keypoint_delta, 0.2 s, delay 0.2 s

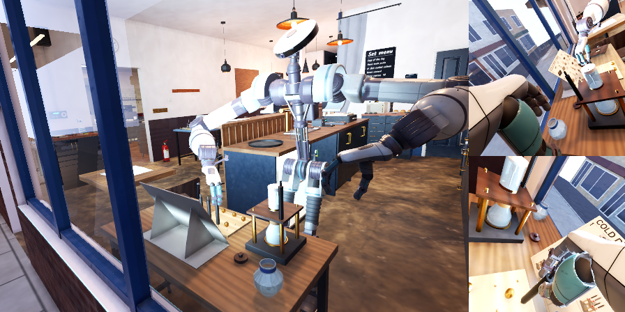R -114 467 1109, 0 100 -5, 16 -5 -99, 5, tips 22 46 153, 34 73 155, 9 69 154. L 316 287 714, -26 96 5, 95 26 -19, 68, tips 21 -14 153, 34 -102 155, 9 -102 154. Base. Camera 1338, -1 22 98, 100 6 0

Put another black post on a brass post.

R540443459500500494499500504t502515495i498490497m499494497 L500500500505502499496500501t500500500i500500500 B500500500
